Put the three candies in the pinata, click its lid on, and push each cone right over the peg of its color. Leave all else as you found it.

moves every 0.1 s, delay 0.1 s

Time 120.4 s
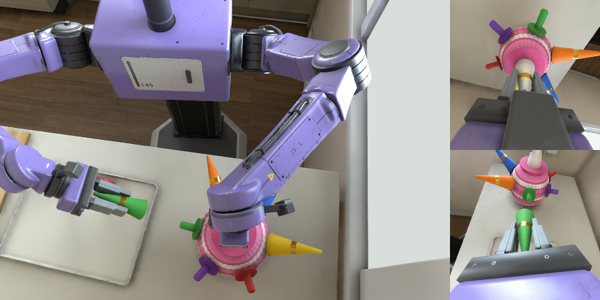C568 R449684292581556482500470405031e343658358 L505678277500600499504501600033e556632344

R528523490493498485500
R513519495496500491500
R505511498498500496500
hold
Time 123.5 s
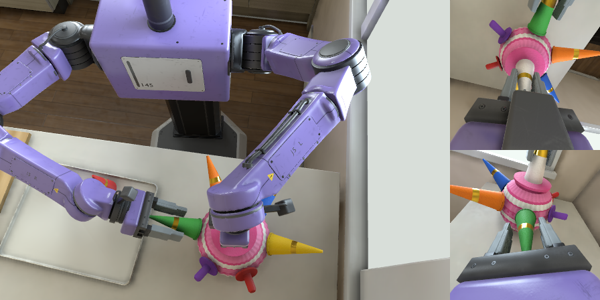C568 R476698284591536481496461408056e356671340 L505678277500600499503501600033e556632344

R447479510501500501500e466494535 L501501501e501503498
R443480513502501505500 L501498500500503499500
R444485516505502512500 L501498501500509499500
R449492519507504517497 L501498501500515499500
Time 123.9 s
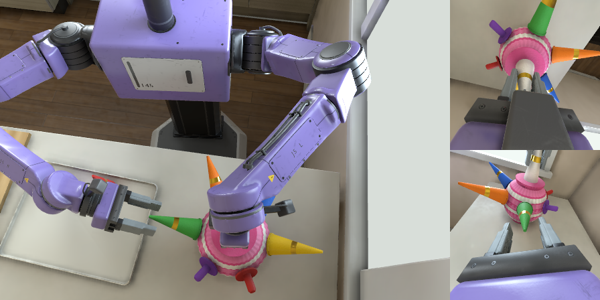C568 R459692287591537481496462408056e345669352 L505678277500600500504500600033e556633344

R453497520509505520500 L500498501500520500500
R457500519509505522500 L500498500500522500500
R458500518509505522500 L499498500500523500500
R458500518509505522500 L500498501501523500500
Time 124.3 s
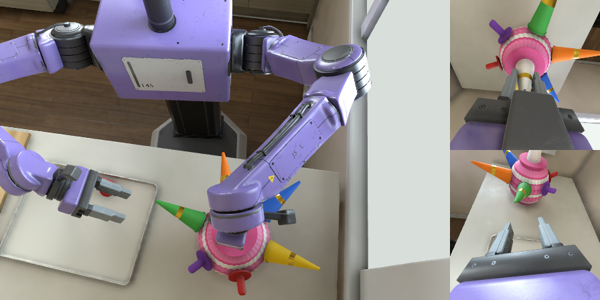C568 R442690293579558480498470405053e339662363 L506678277501600499526501597033e557634343

R457499519510506522500 L500498501500523500500
R457499520510505523496 L500500501500523500500e504510494
R457499519510505523500 L499501501500523500500
R458499519509505522500 L500501501501523500500
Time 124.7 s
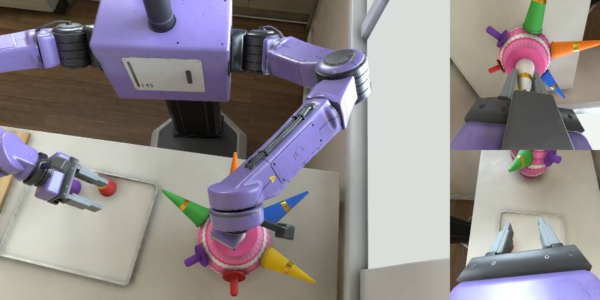C568 R428689300560578483498480402050e337657370 L506677277501600499552500585033e558636342

R457499519509506522500 L499500501501523500500
R457499520509506522500 L499500501501524500500
R456501520509506523500 L499500501500523500500
R458505519509506523497 L500500501500521500500
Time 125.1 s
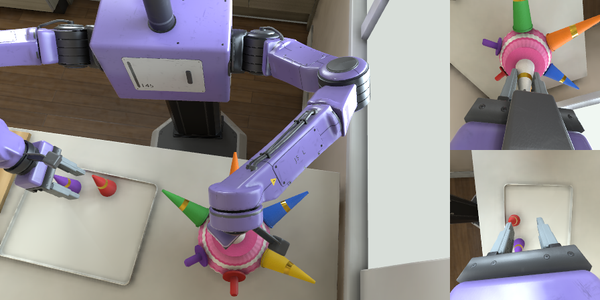C568 R413689306537592489495490401049e337653374 L506677277501600499574500567033e559639340

R460511518508506523500 L500500501500518500500
R465516515507505521500 L500500500501513500500
R472517513506505518500
R481514509504503513500
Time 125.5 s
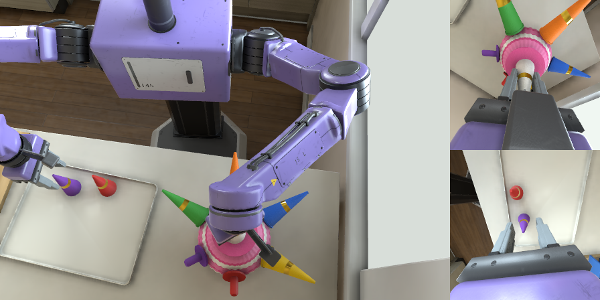C568 R399692312512599497490498401046e337650377 L506677277501600499588500548033e560641339

R490508505
hold
hold
hold
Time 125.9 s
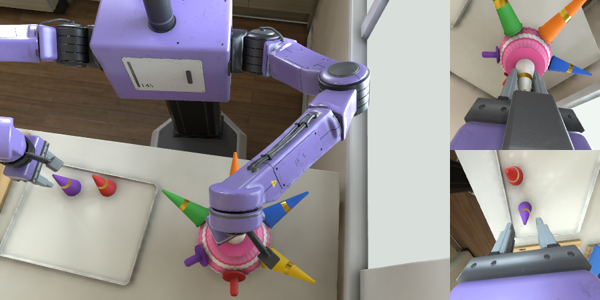C568 R394696315501600500487500401046e338649377 L506677277501600500589500546033e559641339

hold
L500503501
L500506501
L500509501
L500512501
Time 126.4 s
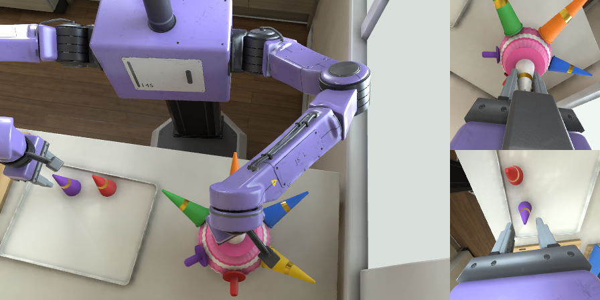C568 R394696315500600500487500401046e338649377 L506677277500600499589500546033e560641339

hold
hold
hold
R500500499500501500500
R500500498
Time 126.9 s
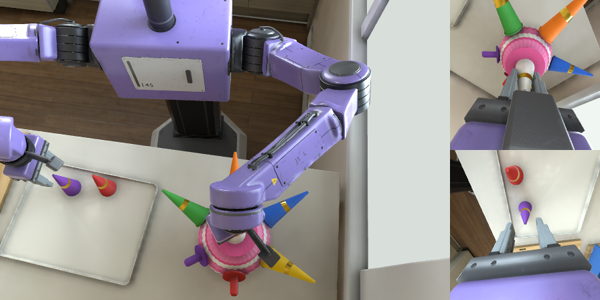C568 R394696315500600500487500401046e338649377 L506678277500600498589500546033e560641339

L499505501e500504497
L499499501501501500500
L499498501502505500500
R500500500 L500498500501511500500
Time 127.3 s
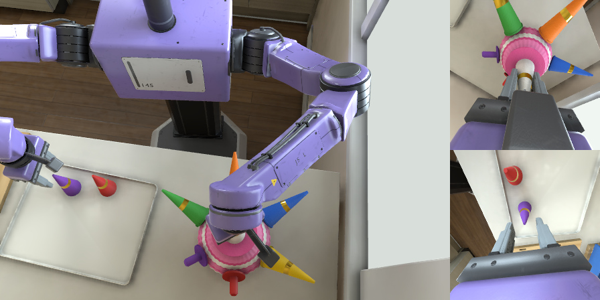C568 R394696314500600500486500401046e338649377 L506678277500600499589500546033e560642339

L500498501501516499500
L500498501500520499500
L501498501500521499500
L500498501500522500500
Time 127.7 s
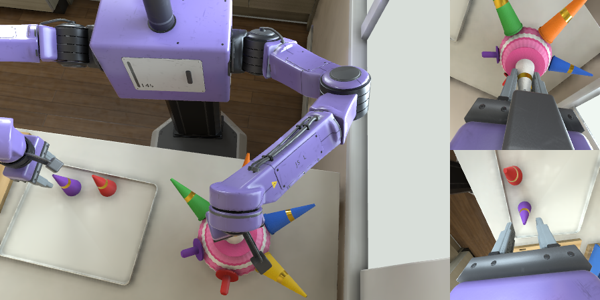C568 R394696314500600500486500401046e338649377 L505678277500600499596500527033e560643338

L501498501500522499500
L500498501500522499500
L500498501500521499500e500508495
L500498501500520500500
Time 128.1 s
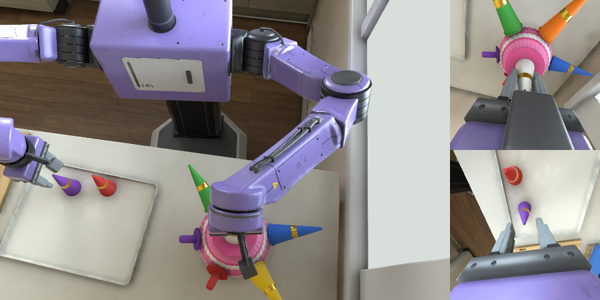C568 R394696314500600500486500401046e338649377 L506677277500600499600500500033e561645337

L500498501500517500500
L501499501500514500500
hold
L500498501500504499500
